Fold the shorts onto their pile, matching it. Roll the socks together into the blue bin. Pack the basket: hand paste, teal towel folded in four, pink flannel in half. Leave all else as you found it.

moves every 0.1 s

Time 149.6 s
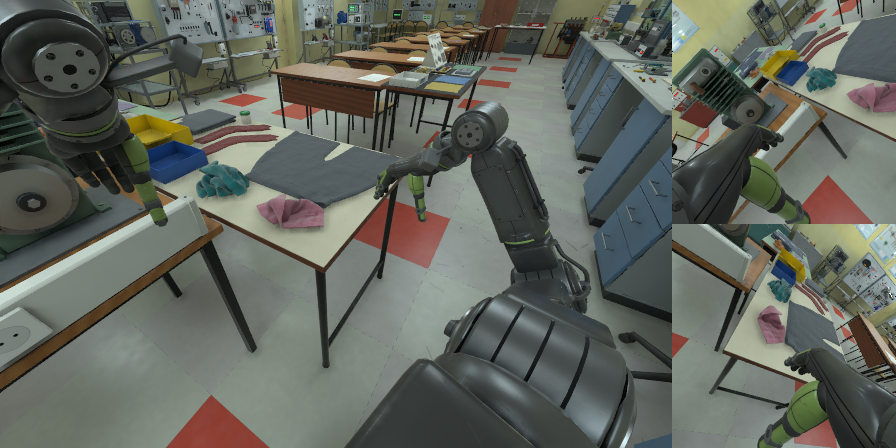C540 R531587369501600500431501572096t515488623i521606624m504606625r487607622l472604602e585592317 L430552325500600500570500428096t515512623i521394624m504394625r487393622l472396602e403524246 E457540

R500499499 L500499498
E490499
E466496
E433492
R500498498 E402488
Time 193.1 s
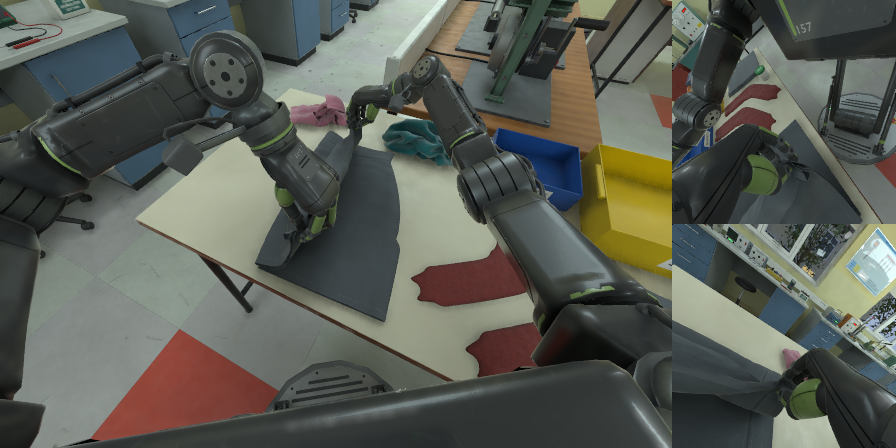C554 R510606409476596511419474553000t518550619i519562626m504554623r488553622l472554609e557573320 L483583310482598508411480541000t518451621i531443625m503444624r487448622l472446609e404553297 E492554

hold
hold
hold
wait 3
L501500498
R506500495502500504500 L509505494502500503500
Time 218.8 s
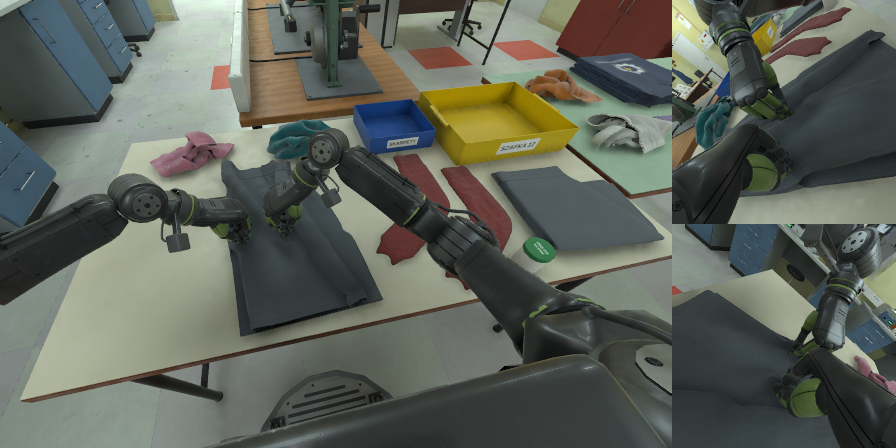C552 R468624341500600500403500475000t516547622i522552626m508550625r488547622l472549610e551597313 L441624335500600500421500439000t516450622i521445626m506452624r487453622l472451609e376572261 E488552

R500503499
R501502499
R501501500
hold
hold
R501500499
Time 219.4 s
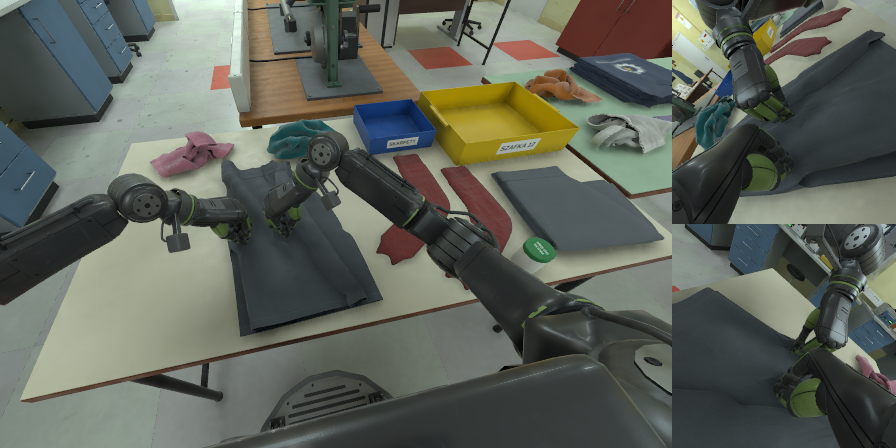C552 R468625341500600500403500475000t516547622i522552626m508550625r488547622l472549610e551597312 L441624335500600500421500439000t516450622i521445626m506452624r487453622l472451609e376572261 E488552

hold
hold
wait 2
R502499500
R505499502
R509500504
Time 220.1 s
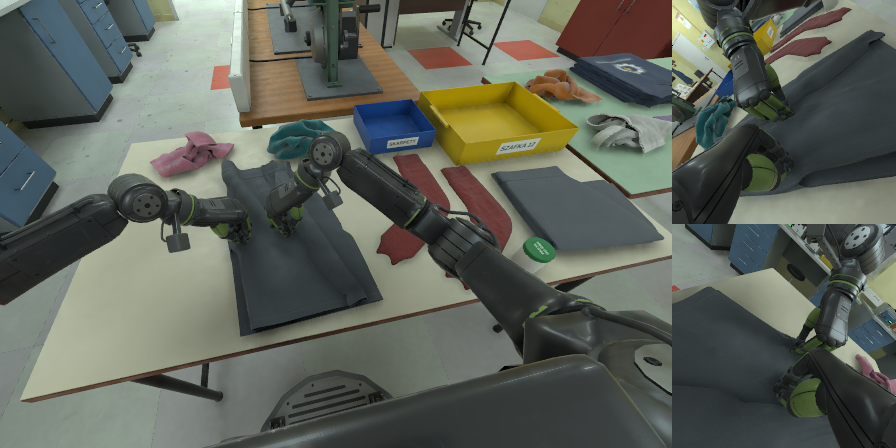C552 R469625341500600500403500475000t516547622i522552626m508550625r488547622l472549610e552597312 L441624335500600500421501439000t516450622i521445626m506452624r487453622l472451609e376572261 E488552

R511500505
R512500504
R512500504
R511500504
R511500505
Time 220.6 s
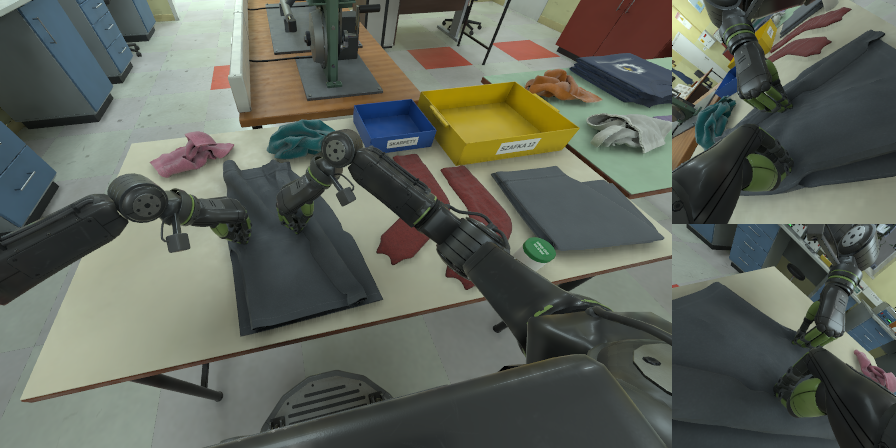C552 R475625344500600500403499475000t516547622i522552626m508550625r488547622l472549610e555597312 L441624335500600500421500439000t516450622i521445626m506452624r487453622l472451609e376572261 E488552

R511500505
R511500504
R511500504
R511499504
R512500505
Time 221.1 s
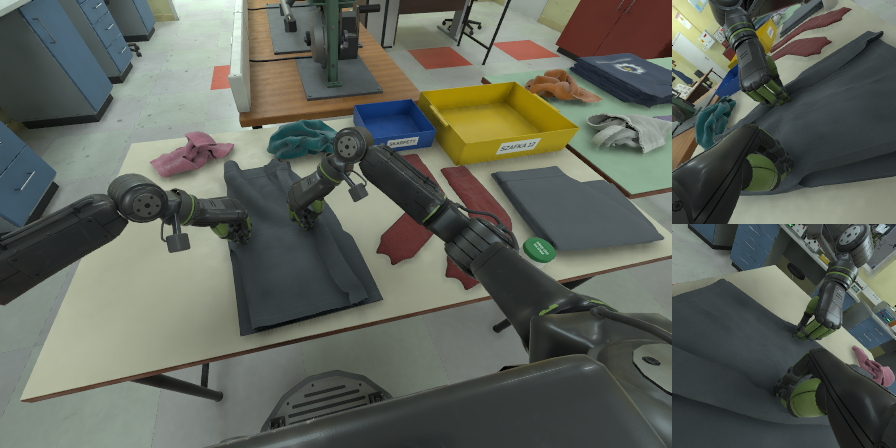C552 R480626347500600500403499475000t516547622i522552626m508550625r488547622l472549610e559597312 L441624335500600500421500439000t516450622i521445626m506452624r487453622l472451609e376572261 E488552

R512500505
R511499504
R511500504
R511500505
R511500505
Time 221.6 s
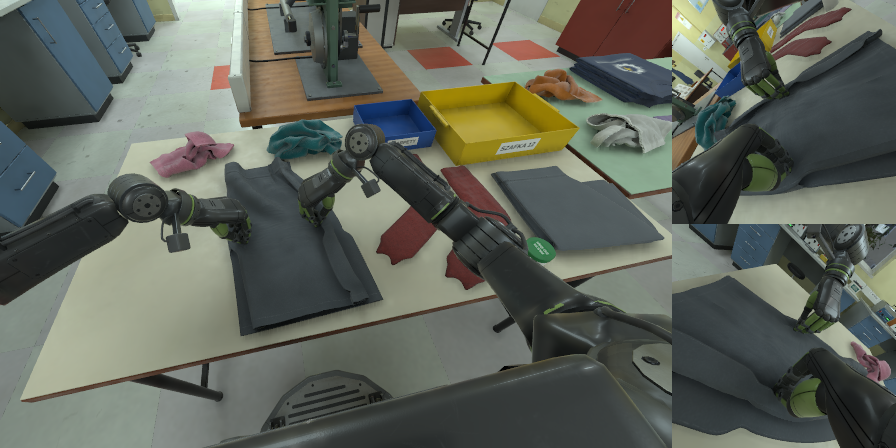C552 R486626350500600499403499475000t516547622i522552626m508550625r488547622l472549610e562596312 L441624335500600500421501439000t516450622i521445626m506452624r487453622l472451609e376572261 E488552

R511500505
R511500504
R512499504
R512500505
R511500505
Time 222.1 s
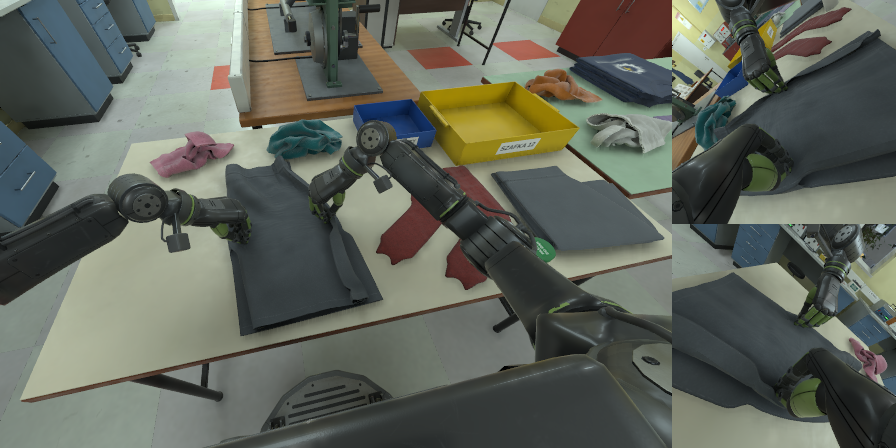C552 R492626352499600499403499475000t516547622i522552626m508550625r488547622l472549610e565595312 L441624335500600500421500439000t516450622i521445626m506452624r487453622l472451609e376572261 E488552

R511500504
R511500504
R511500504
R511500505
R511500505
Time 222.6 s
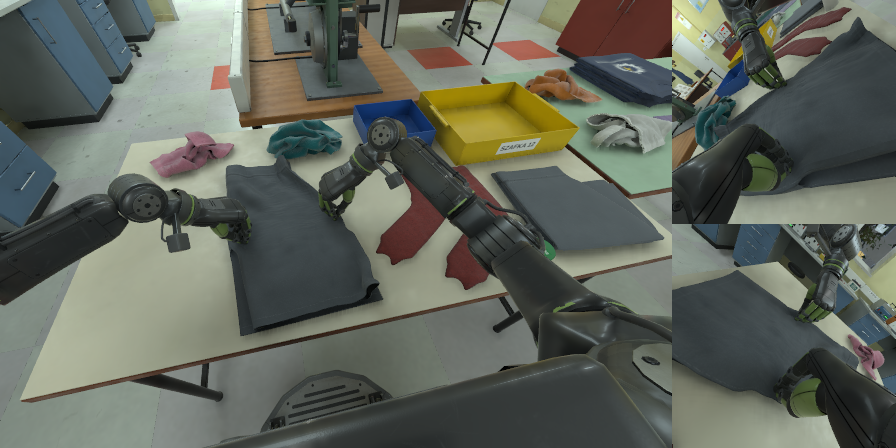C552 R497626355500600499403499475000t516547622i522552626m508550625r488547622l472549610e568595311 L441624335500600500421500439000t516450622i521445626m506452624r487453622l472451609e376572261 E488552

R510499504
R506499502
hold
hold
hold
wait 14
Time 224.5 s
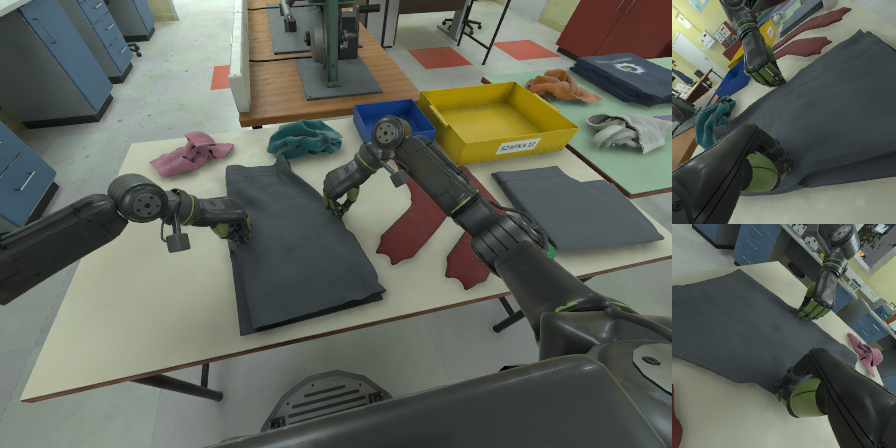C552 R499626356500600499403500475000t516547622i522552626m508550625r488547622l472549610e569594311 L441624335500600500421500439000t516450622i521445626m506452624r487453622l472451609e376572261 E488552

R502485500501503500500t505532480 L499490497500498501500
R503472500501506500500t504526485i498480491m497492495r500502500l500501500 L498478496499495501500t504475485i498519491m499507496r500498500l500498500
R503473500501509500500t501502497i499498497m497505499r499511501l498511501 L499476497500493500500t501500498i499501498m499493500r500489501l499488501
R502481499500512500500t500471503i501523500m498525501r499529502l500530500 L500482497500492500500t500528503i501479501m499475502r499469501l499473501
R501487499500514500500t501465503i501527499m499532502r499532501l500528500 L500488497500490500500t500535503i499478500m500472501r500468501l500474501
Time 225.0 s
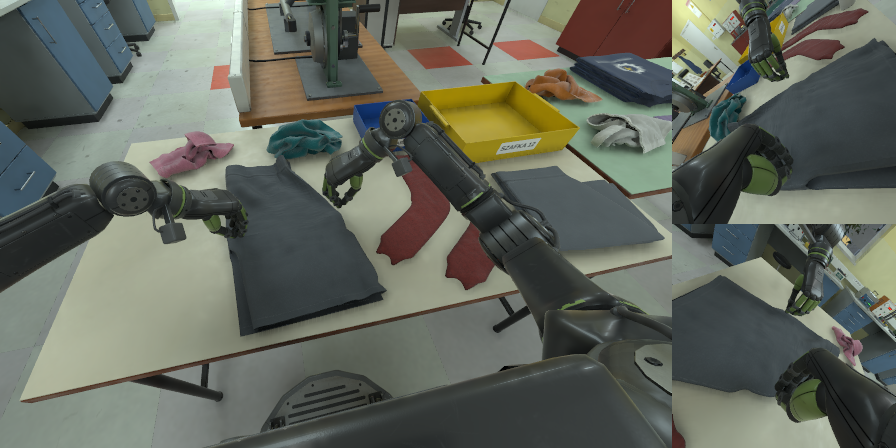C552 R500615356500600500400500490011t515537623i521562626m505563625r487565624l470567611e572592312 L440615333500600500428499430009t516461623i522436626m504438625r487435623l470434611e374569259 E488552

R500489498500516500500t500469503i500524500m499524501r501522499 L500489498500489500500t499534503i499479500m500479501r501478499l501479499
R500489498500517500500i499512499m499511499l502510499 L501490498500489500500t499518500i498489499m500487499r501491498l501490499
R501490498500517500500r501503499l501505499 L501490497500489500500m500494500l501494499
R501491497500518500500i500501500 L501491497500488500500
R501491496500518500500 L500492497500488500500
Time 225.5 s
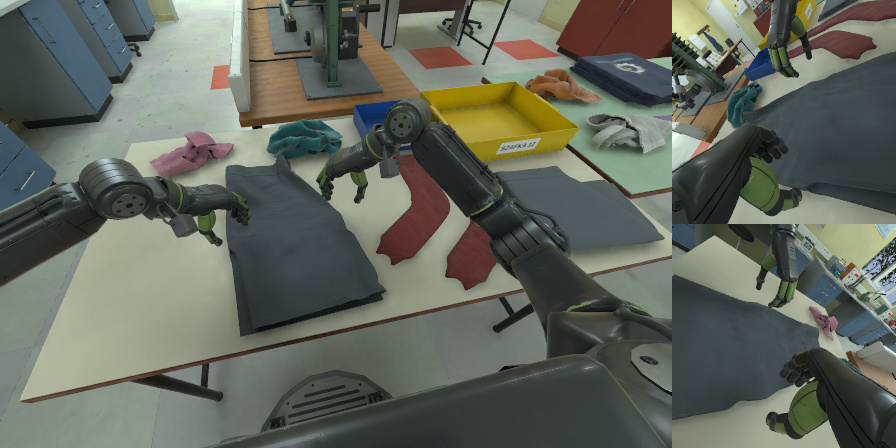C552 R500610355500600501403500523052t515513625i521580625m504581625r488581622l472583609e576593309 L440611332500600500446499416052t515487624i521419625m504420625r488419621l472418610e373567258 E488552

R500491496500518500500 L500492497501488500500
R500492496500518500500 L500493497500488500500
R500493495499519501500 L501493497500488500500
R500494495499519501500 L501494498500488501500e501496504
R500495495500518500500 L501494498500488501500
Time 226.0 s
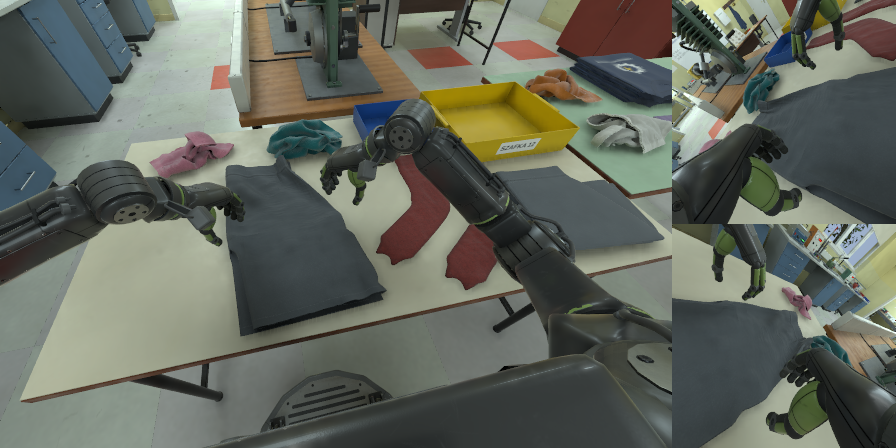C552 R500607353500600500416500555052t515513625i521580625m504581625r488581622l472583609e578594308 L440608331499600500466500406052t515487624i521419625m504420625r488419621l472418610e373566259 E488552

R499495494500518500500 L501495498500488500500
R499496493500518500500 L501496498500488500500
R499496492500517500500 L501497498500488500500
R498497492500517500500 L501497498500489500500
R498497492500516500500 L501497498500490500500
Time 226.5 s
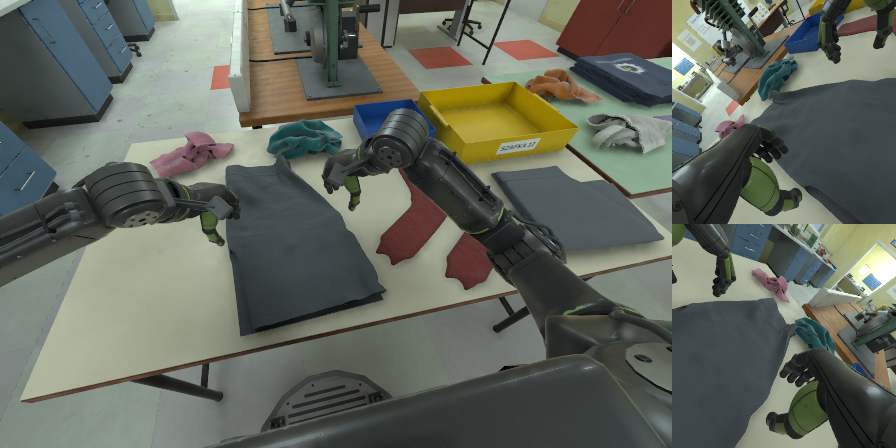C552 R499605350500600501439499579052t515513625i521580625m504581625r488581622l472583609e576596307 L440606331500600500488500401052t515487624i521419625m504420625r488419621l472418610e375566261 E488552

R498498492500515500500 L501498499500490500500
R498498492500515500500 L501498499500490500500
R498499492499514500500 L500498499500491500500
R498499493499512499500 L500498499500492500500
R499499496500507499500 L501499499500495500500
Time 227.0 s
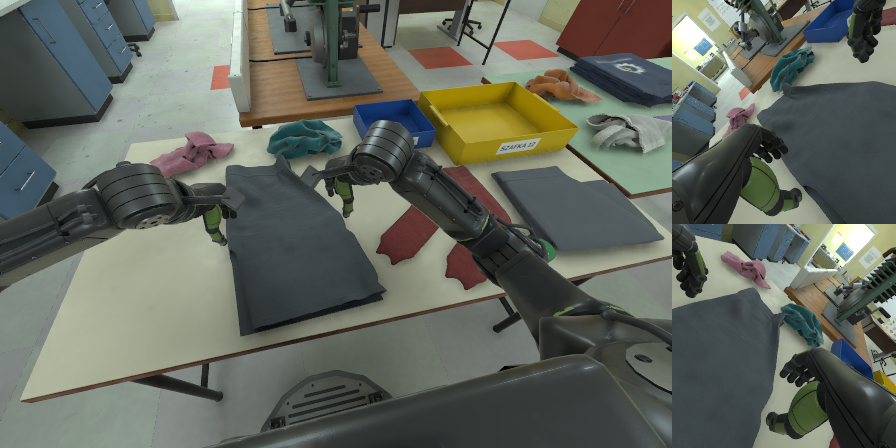C552 R498605346500600500460500592052t515513625i521580625m504581625r488581622l472583609e570598308 L440606330500600500505500400052t515487624i521419625m504420625r488419621l472418610e377567264 E488552

hold
R501499499
hold
R500500499 L501500499
R496507501500499500500 L502506501501499500500
R492515502500498500500 L504513503501497500500
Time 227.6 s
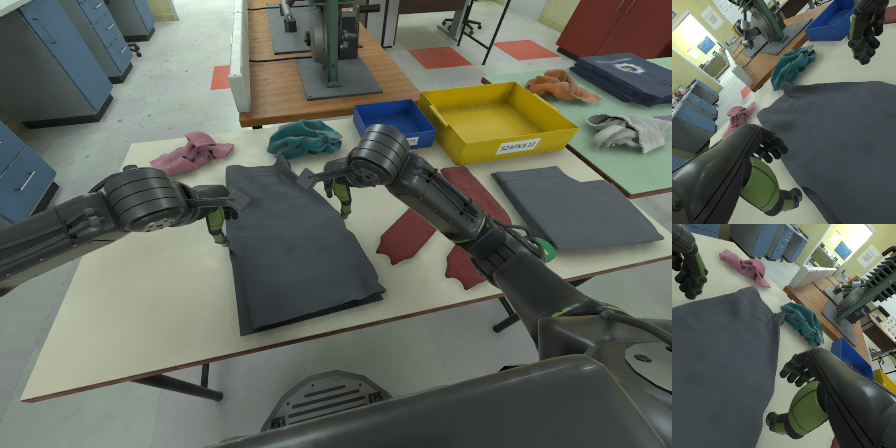C552 R497607347500600500460500592052t515513625i521580625m504581625r488581622l472583609e570599308 L441608331500600500506500400052t515487624i521419625m504420625r488419621l472418610e377568265 E488552

R491521503500497500500 L505518504501496500500
R492523502500497501500 L505520503501497500500e507509505
R494524501 L504521502501497500500e505508503
R496524500500499500500 L503521501
R498523500 L502519500
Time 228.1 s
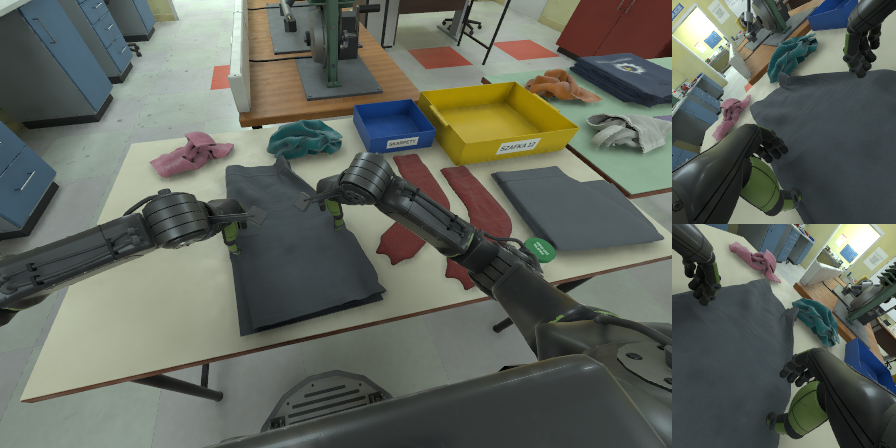C552 R493620348500600500457500590052t515513625i521580625m504581625r488581622l472583609e570603304 L443619333500600501511501401052t515487624i521419625m504420625r488419621l472418610e380573266 E488552

R499520500 L501516499
R500511500 L500509499
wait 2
R501499499
R501500499 L500501499
R501502499 L500502500
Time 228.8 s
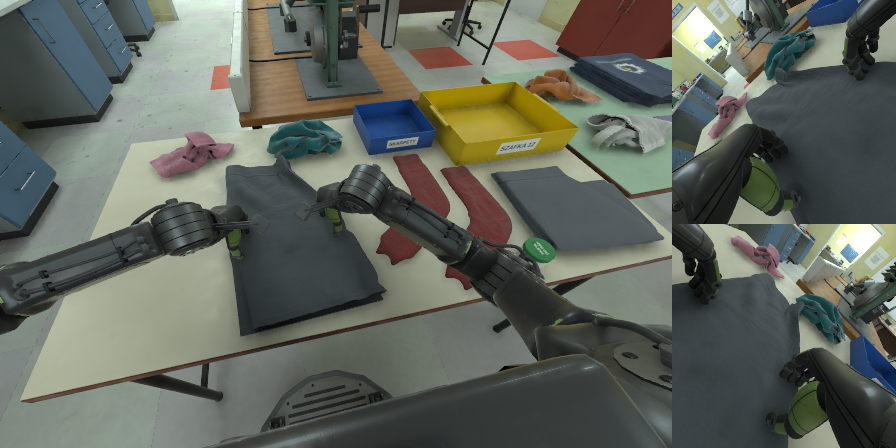C552 R493625348500600500457500590052t515513625i521580625m504581625r488581622l472583609e570605302 L443623333500600502511502401052t515487624i521419625m504420625r488419621l472418610e380576266 E488552

R500503499 L500503500
R500503500 L501503499
R500503500 L501503499m500499500
L500504499
R501503499
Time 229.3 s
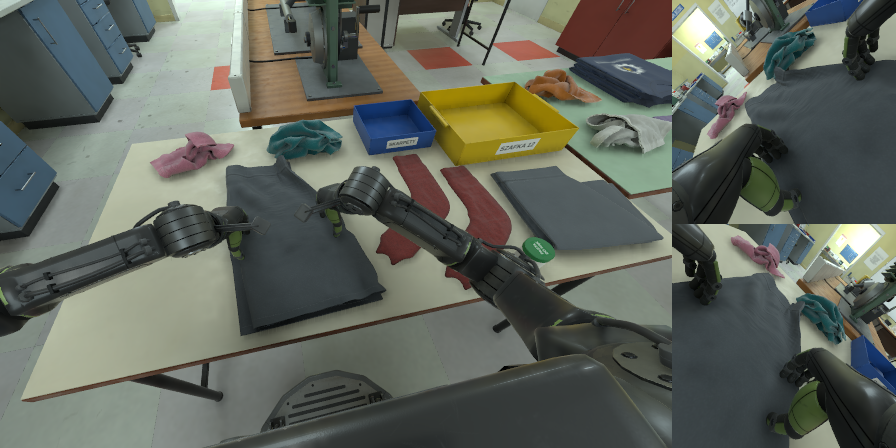C552 R493626348500600500457500590052t515513624i521580625m504580625r488581622l472583609e570606302 L442624334500600502511502401052t515487624i521420625m504420625r488419621l472418610e380576266 E488552

L500503499i501500500
Rt501500500m500500501
hold
Lt501499501
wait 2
Rt501506500i500497500m500498500r500493500l500494500 Lt501493499i500503500m500501500r500506500l500505500
R501504499t501517498i500491499m500495499 Lt501480496i499510499m500505499
Rt502528494i500485498m500492498 Lt503467492i499517498m500508499
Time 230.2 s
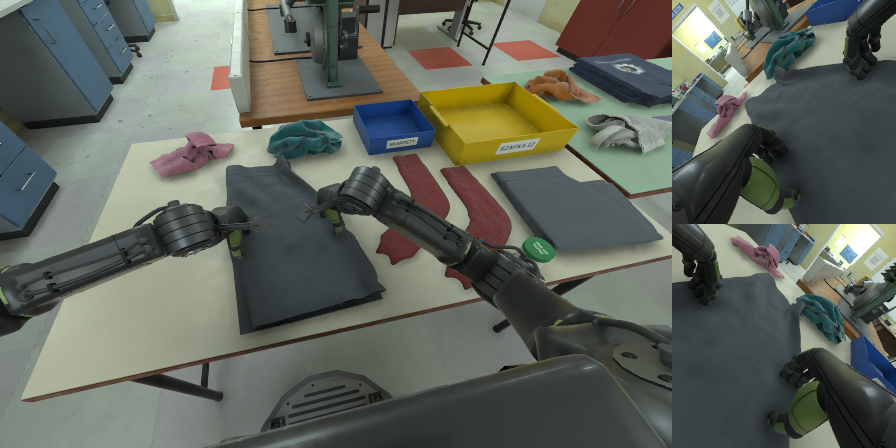C552 R493626348500600500456500590046t515517624i521578625m504579625r488576622l472578609e570606302 L442624334500600502511502401045t515482624i521422625m504421625r488423621l472421610e380576266 E488552

Rt502527493i500485497m500491498r500496499l500496500 Lt503469492i499518497m500510499r500504500l500504500
Rt502521494i499487498m500491499r500495500l500494500 Lt502480494i500515497m500509499r500506500l500506500
R501502499t500505499i499493499r500493500l500492500 Lt500497500i500509499m500507500r500508500l500509500
R501502499t499496503i500497501m500496501r500493500l500493500 L500502497t499506503i500503500r500508500l500508500
R502503499t499492504i500500501r500494500l500494500 L500503497t498509504i500502501m500503501r500507500l500507500
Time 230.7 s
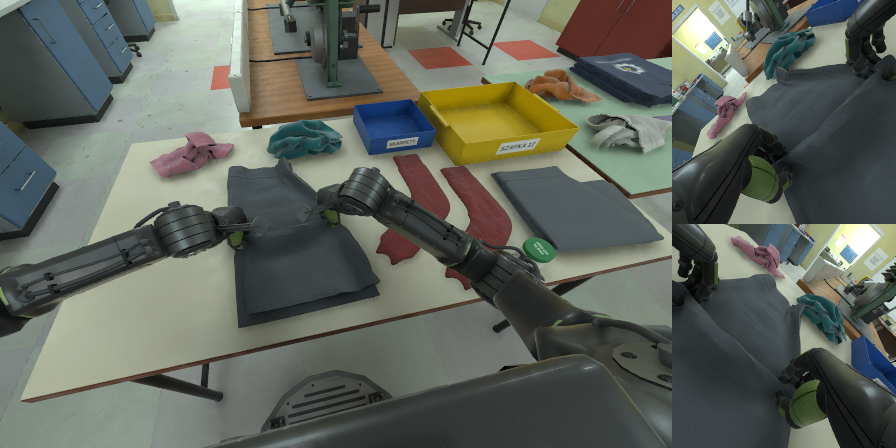C552 R493626348499600500456499590010t517541619i521564624m504568624r488568622l472569609e570606301 L443625334500600502511502401008t517457619i521436624m504432624r488432622l472431610e380576266 E488552

Rt499492503m500498501r500495500l500496500 Lt498508504i500501501r500505500l500505500
R502504498r500496500l500496500 Lt499507503i500500501r500504500
Rt499495502i500501501r500498500l500498500 Lt499506502i500499501m500500501r500501500l500501500
Rt499492502i500504501m500502501r500503500l500503500 Lt499508502i500496501m500498501r500497500l500496500
Rt499489502i500507501m500504501r500508500l500508500 Lt499511502i500493501m500496501r500492500l500492500
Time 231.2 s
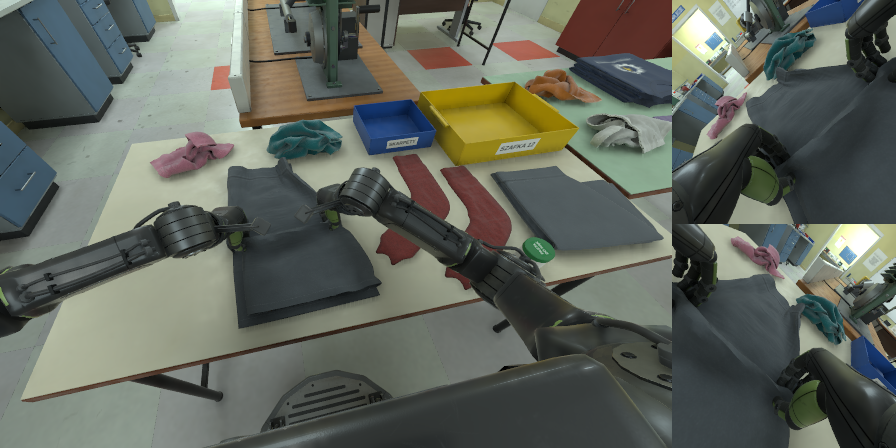C552 R493626348499600501456499590016t516534623i521564625m504567625r488563622l472565609e571606301 L443624334500600503511503401017t516467623i520436625m504433625r488436622l472435610e380577266 E488552

Rt499488502i500508501m500505501r500509500l501509500 Lt499511501i501492500m500495500r500492500l500491500
Rt499488502i500508501m500505501 Lt500511501i501492501m499495501r500494500
Rt500489502i500506501 Lt500509501i501493501
Rt500489501i500505500m500504500l500501500 L499503499t500508501i500494501m499497501
R501504500t500490501i500504501m500503501
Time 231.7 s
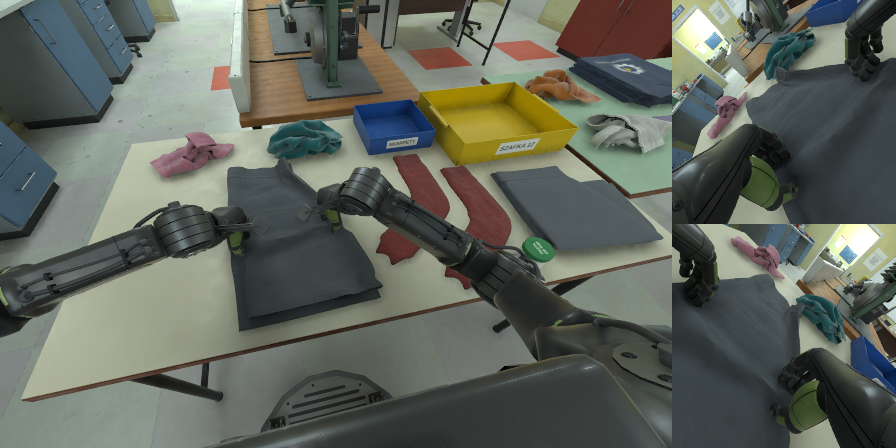C552 R493626348499600501456499590031t515525624i521571625m504571625r488572622l473574609e570606302 L443624334500600502511502401033t515477624i521430625m504429625r487428622l472426610e380576266 E488552

Rt500502500i500499500m500500501r500494500l500494500 L500504499t501497500i500501500m500500501r500506500l501506500
R501504499t501514498i500493499m500496500 Lt501486498i500507499m500503500
Rt502526493i500487497m500493498 Lt502476493i500513497m500506498
Rt503532488i499484495m500492497 Lt503473491i500515496m500507498r500503500
Rt503529487i499484495m500491497r500498500l500498500 Lt503473489i499516495m500509498r500503500l500503500
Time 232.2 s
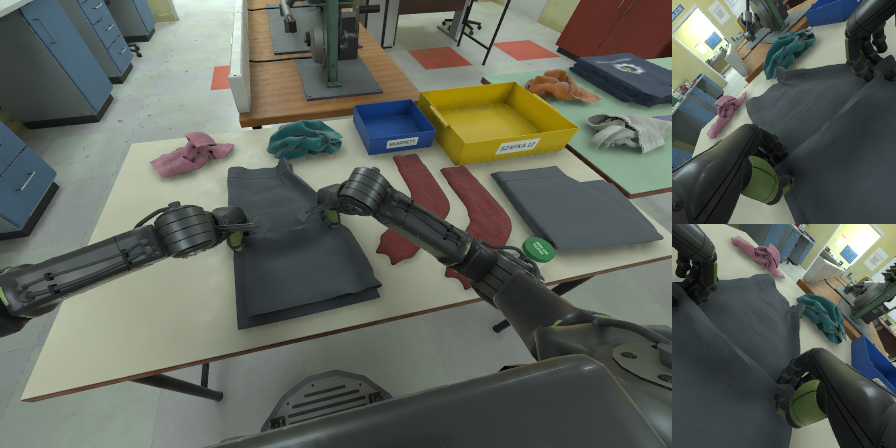C552 R493626348500600500456500590006t517543619i521562623m504566623r488566622l473568609e570606301 L443625334500600502511502401008t516459620i521438624m504433623r488434622l473432610e380577266 E488552

Rt502515493i499489497m500494499r500497500l500497500 Lt502484494i499511497r500503500
R502503499t501509497i500491498 Lt501490496r500503500l500504500
Rt500505499i500492499m500496500r500497500l500497500 Lt501495499i500509498m500502500r500504500l500504500
R502504499t501510496i500490497m501494499r500497500l500497500 L499504499t501494498i500510498m500503500r500504500l500504500
Rt500509497i500490497r500497500l500497500 Lt501495499i500509498
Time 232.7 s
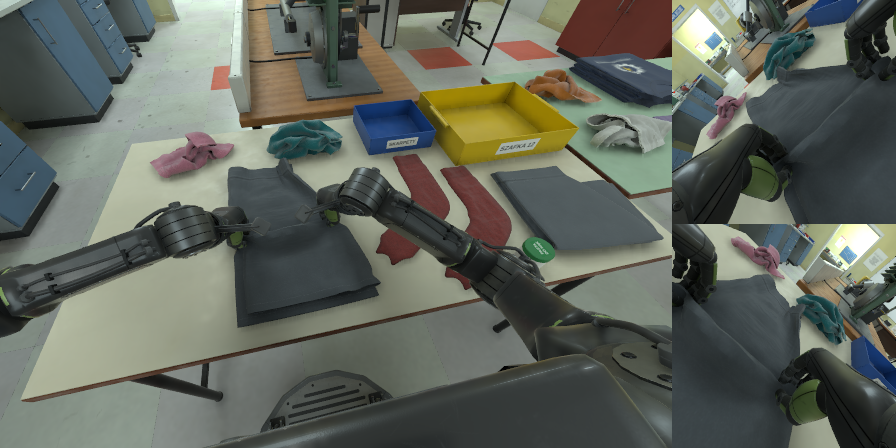C552 R492626348499600501456499590003t517545620i521562624m504564624r488563622l473564609e570606301 L443625334500600503511503401003t516456620i521438624m504438624r487438622l473437610e380577266 E488552

Rt502520490i499484494m501491497r500497500 Lt502484493i500515496m500506499r500503499l500502500
Rt502522488i499483494m500490497 L499504498t503478489i499518493m501507497r500503499
Rt503524486i499481493l500499500 Lt503475486i499520492m501509497l500502500
Rt503524486m500489496r500498499l500499500 L500504498t503474485i499521491r500503500
Rt503525486i499480492l500498500 Lt503474485m500509497r500503500
Rr500497499 Lt503473485i498522491r500503500l500501500
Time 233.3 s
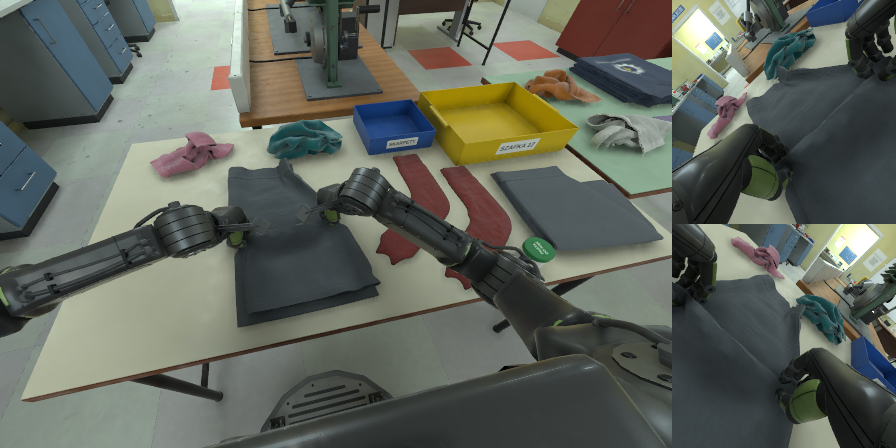C552 R493626348499600501456499590001t517546620i521562624m504563624r488560622l472561609e571606301 L443624334500600503511503401001t517456620i523439625m504439624r487441622l473440610e380577266 E488552

R502504499m501489496 L500503498i497522491m500510496r500503500l500502500
Rt503526485i499479492m501488496l500499500 Lr500503499
Rr500498500 Lt504473484i502524491
Rl500499500 Lr501503499
Rr500498500l500499500 Lm500510496
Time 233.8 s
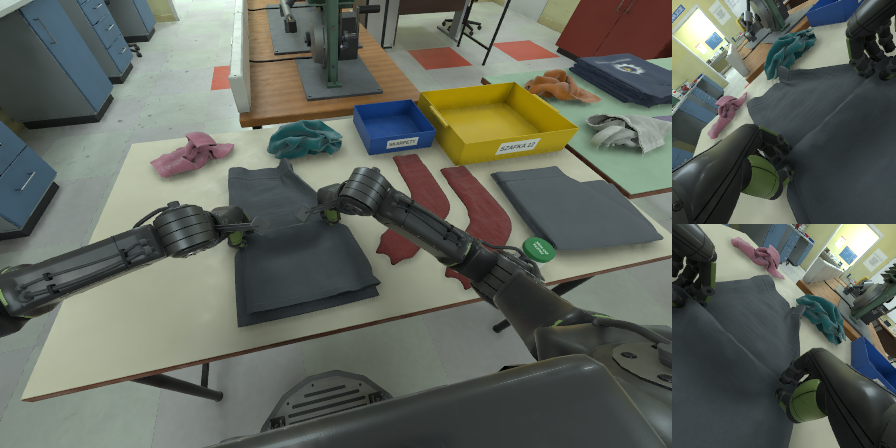C552 R493626348499600501456499590001t517546620i520561625m504562625r487558622l472559609e571606301 L442624334500600503511503401001t520456621i531441625m504439625r487444622l472442610e380576266 E488552

Rt503527484i500478491 Lt501471483i490521491m500511495r500503500l500501500
Rm501488495l500499500
hold
Lt502471483i493523490l500501500
Li494524490m501511496
hold
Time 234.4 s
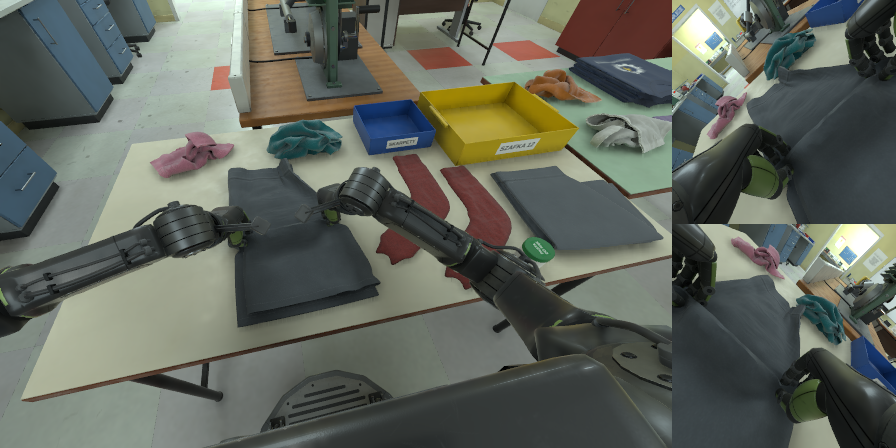C552 R493626348499600501456499590001t517546620i517561625m504562625r487557622l472558609e571606302 L443624334500600503511503401001t519455621i527439626m503440625r487445622l472444610e380576266 E488552

hold
Lt503471483i495525489m501512495r501502500l500501500
hold
hold
R502499499500500500500 L499499499500499501500t503470483
R502492499502500500500 L499492499501499501500
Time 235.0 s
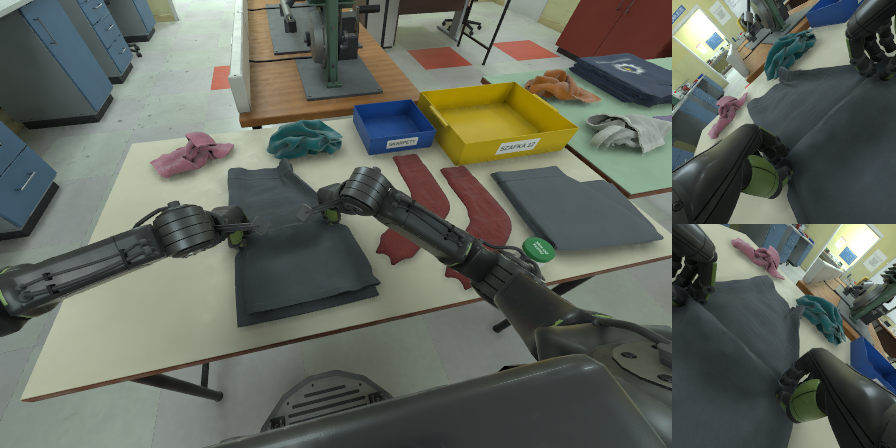C552 R493625348499600501456499590000t517546620i517561625m504561625r487557622l472558609e571606301 L443624333500600503512503401000t518455621i524439626m504440625r488446622l472445610e380576266 E488552

R502486499503501500500r500499500 L500486499502500501500
R502481499504501500500r500499500 L500481499503500501500t503470482i495526489
R501479498504500501500 L501480498503500501500l500501500
R501480498504500501500 L501480498503500501500m501513495
R502481499504500500500 L500481499503499502500i496527488r500502499
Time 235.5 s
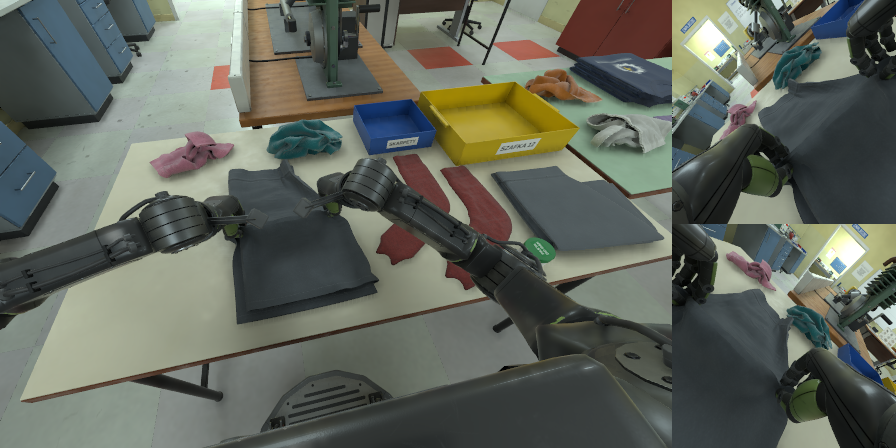C552 R493616348498600508457492590000t517546620i517561625m504561625r487556622l472558609e571604303 L443614333498600508512508401000t518454621i523438627m504441625r488446622l472446610e380574266 E488552

R502481499503500500500 L500482499503499501500
R501482499503500501500 L501483499503500501500t503470482i496528488
R501485499503500501500r500499500l500499500 L500485499503500501500m501513494l500501500
R501490499 L500490499r500501500
hold
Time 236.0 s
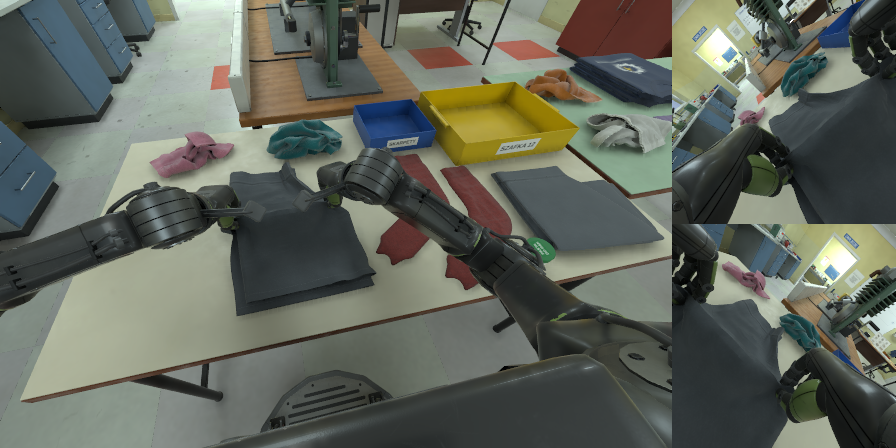C552 R493609348497599513457487589000t517546620i517562625m504561625r487556622l472557609e570602305 L443608333496599512512513402000t518454621i524438627m503441626r488448622l472447610e379571267 E488552

Lr500502500
Rm500489496
hold
R501498499i503477491 L501498499
R501491499502500500500t504528484 L501491499502500500500
R500482499505500501500m501489495 L501482499504500501500e497491501
R500477498506500501500m501489495r500499500l500499500 L501477499506500501500
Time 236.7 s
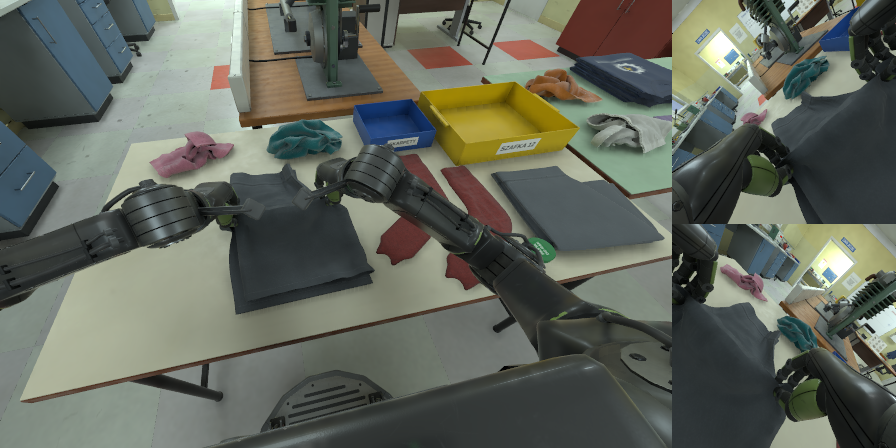C552 R493605348497599516457484589000t521546621i528560625m504559625r487555622l472557609e570601306 L443604333496599515512516402000t518454621i524439627m503441626r488449622l472447610e379570267 E488552

R500476497506500501500t500529483 L501476499506500501500
R500475498506500501500m500489495r500499500 L501474500506500501500
R499474499506500501500r500499500 L501474500506500501500
R499473499506500502500l500499500 L501473500507501502500
R500472498507500502500t499529482i491478491r500499500 L501472500507500502500
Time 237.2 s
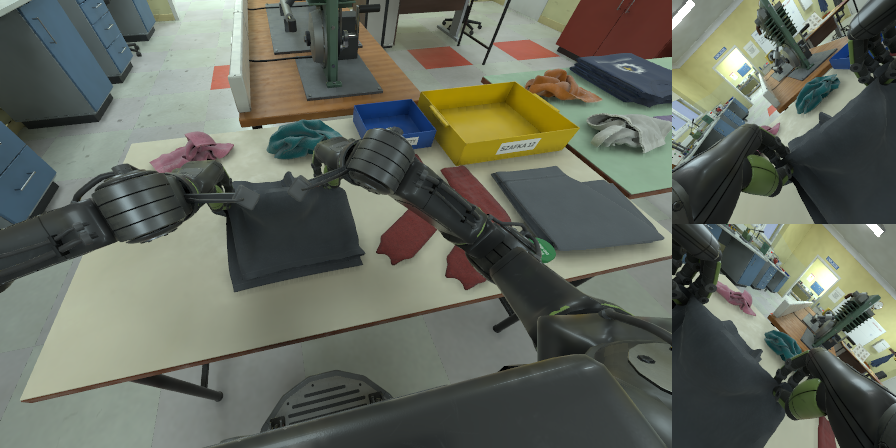C552 R493592348494596527457473586000t522547621i528560625m504558625r487554622l472556609e568597310 L443591334494596527511527404000t518454621i524439627m503441626r488449622l472447610e379565268 E488552

R500471498507500501500 L501471500507500501500
R501471499507500501500i494476490 L501471501507500501500e498487502
R500471499507501502500i504473490e497486510 L500471501507501502500t503469481
R501472500506501502500t500525484i505473489m501493497 L500471501506501502500
R501471500506501502500 L500471501506501502500
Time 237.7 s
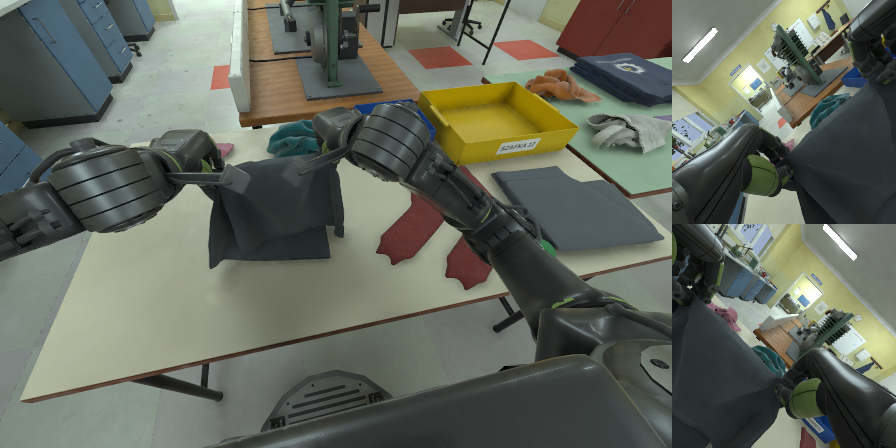C552 R493577348492592539459461583000t521551620i516563626m504554623r487553622l472555609e565590315 L443576335491592538509539408000t518454621i524438627m503441626r488449622l472447610e378559269 E488552

R500471500506501502500r500499500l500499500 L500471502506501502500
R500472500505501502500 L500471503506502502500
R500473500505501502500 L500471503506502502500
R500473501505501502500 L499473503505501502500
R501474501505501501500 L500474503505501502500
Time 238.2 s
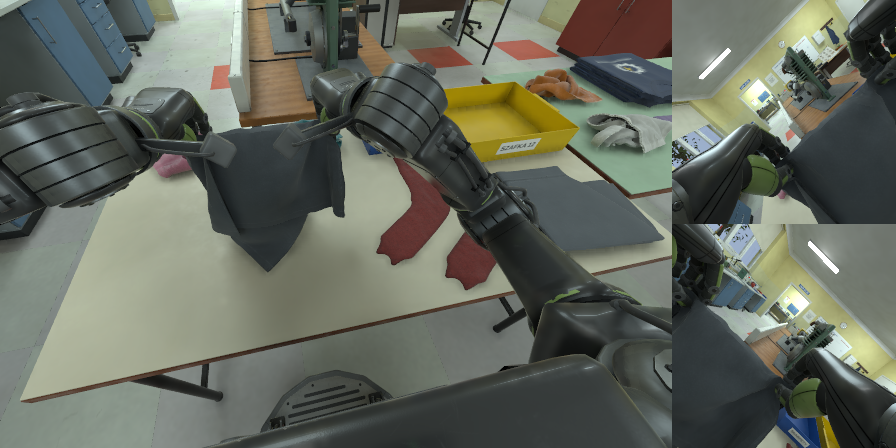C552 R492562350489587548462452579000t521551620i515563626m504553623r487552622l472554609e561583319 L442561337489587548505549413000t518454621i524438627m503441626r488449622l472447610e379553270 E488552

R501476501505501501500 L500475503505501502500
R500477501505501502500 L499476503505501502500e501489500
R500478501505501502500 L499477503505501501500i495528487e499488498
R500480501504501501500 L500480503504501501500e499491499
R500487500503501501500 L500488501502501501500e500497500
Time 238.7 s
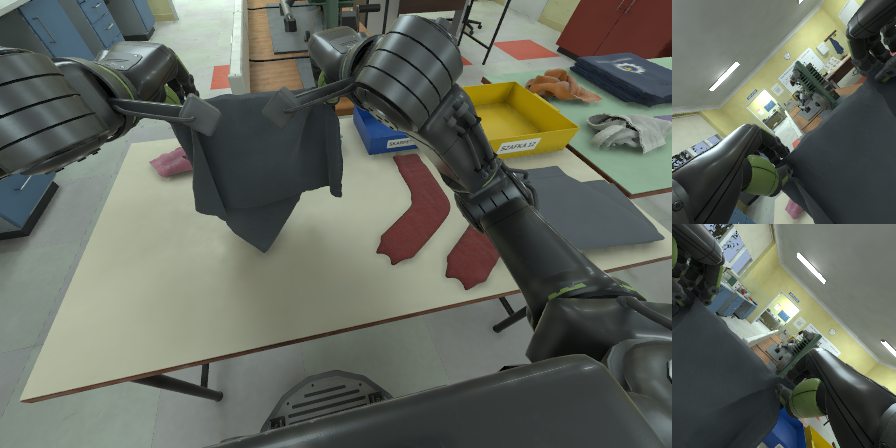C552 R492550351488582555465444575000t521551620i515563626m504553623r487552622l472554609e558576322 L442549340487582555501556417000t518454621i524438627m503441626r488449622l472447610e379547270 E488552

R501495500
hold
L501499499
Ri504473489
hold
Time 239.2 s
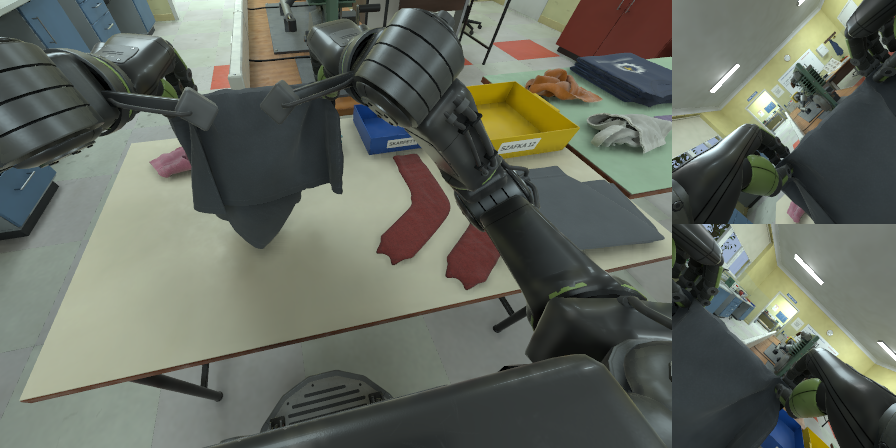C552 R492549351488582556465443575000t522551620i517563626m504553623r487552622l472554609e558576322 L442548340487582556501556417000t518454621i524438627m503441626r488449622l472447610e379547270 E488552

Ri502472489
Rt495526484 L501498499
Rm500498499r500499500
Rl500499500
Ri495471488
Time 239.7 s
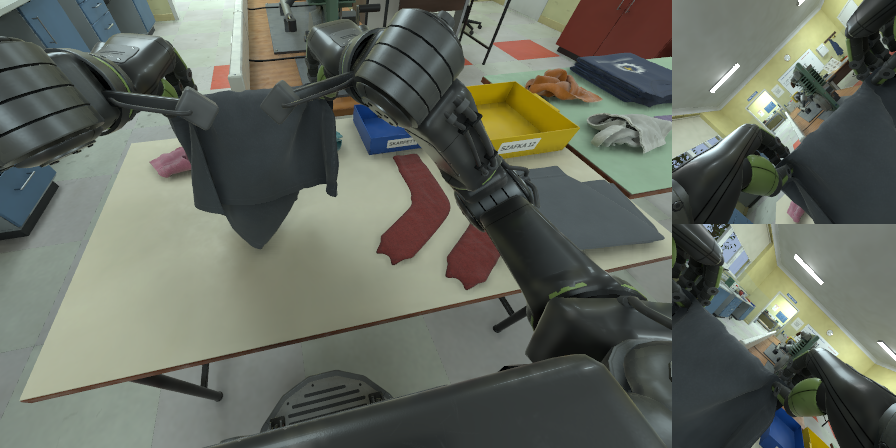C552 R492549351488582556465443575000t527551620i524564627m504549621r487552622l472554609e558576322 L442548340487582556501556417000t518454621i523438627m503441626r488449622l472447610e379547270 E488552

hold
Rm500498499
Rt494527483
hold
hold
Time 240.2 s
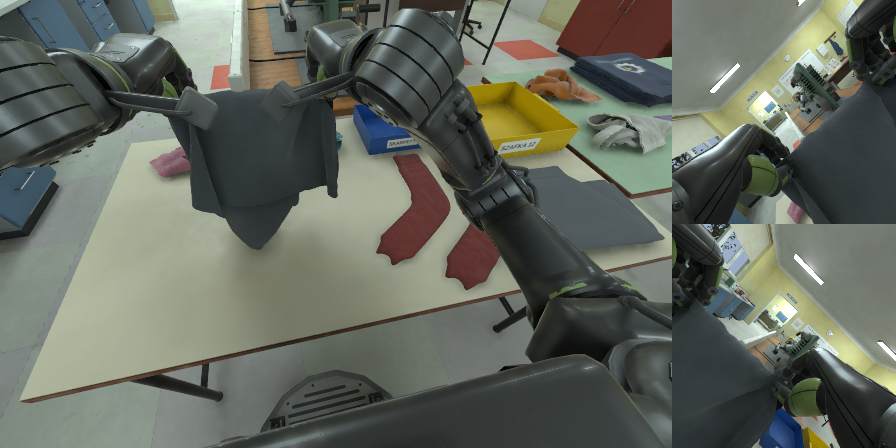C552 R492549351488582556465443575000t527551620i524564627m504548621r487552622l472553609e558576322 L442548340487582556501556417000t518454621i523438627m503441626r488449622l472447610e379547270 E488552

hold
hold
hold
hold
hold
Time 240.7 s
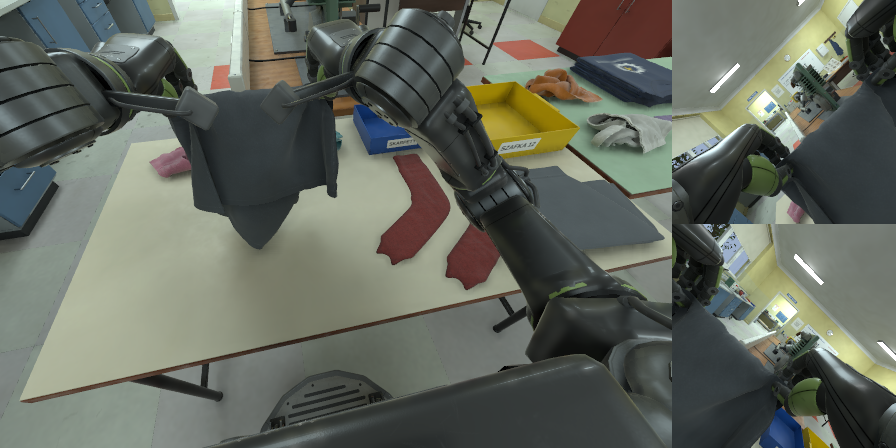C552 R492549351488582556465443575000t527551620i524564627m504548621r487552622l472553609e558576322 L442548340487582556501556417000t518454621i523438627m503441626r488449622l472447610e379547270 E488552

hold
hold
hold
hold
hold
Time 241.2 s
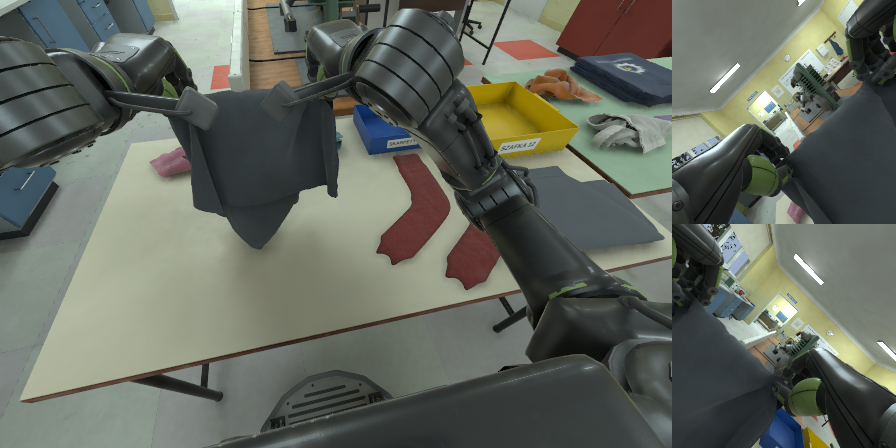C552 R492549351488582556465443575000t527551620i524564627m504548621r487552622l472553609e558576322 L442548340487582556501556417000t518454621i523438627m503441626r488449622l472447610e379547270 E488552

hold
hold
hold
hold
hold
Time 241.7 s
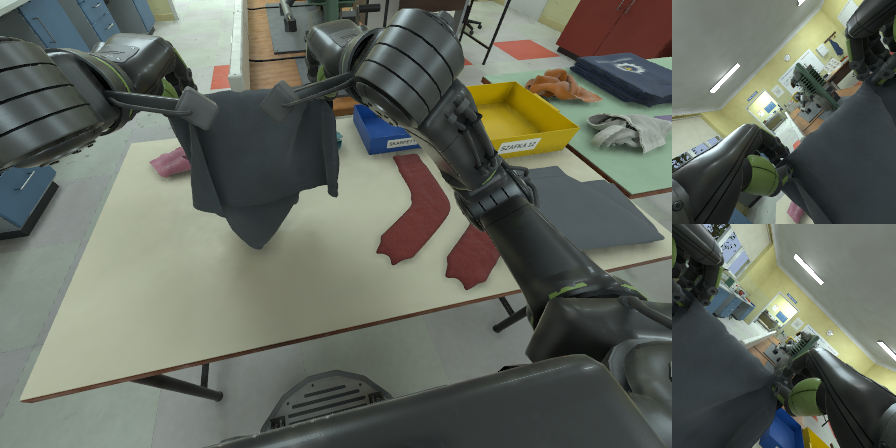C552 R492549351488582556465443575000t527551620i524564627m504548621r487552622l472553609e558576322 L442548340487582556501556417000t518454621i523438627m503441626r488449622l472447610e379547270 E488552

hold
R497499512 L496499512
R492500526 L492500526
R490502533 L490502533
R490502532 L490503532501500500500
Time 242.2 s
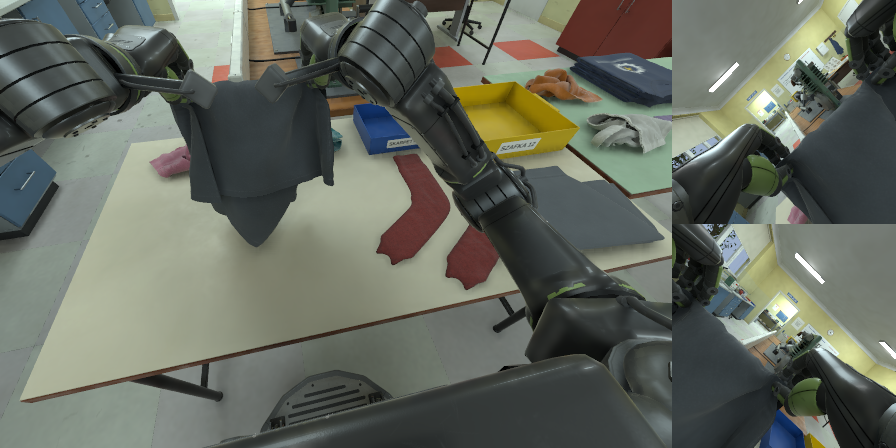C552 R488550363488582556465444575000t527551620i524564627m504548621r487552622l472553609e558576322 L438549351487582555501556417000t518454621i523438627m503441626r488449622l472447610e380549271 E488552

R491502530 L491503530
R491503528 L492502528e504503506
R491504527500500501500 L491504527e504502505
R492505526 L491505525e503503504
R492506524 L491507523
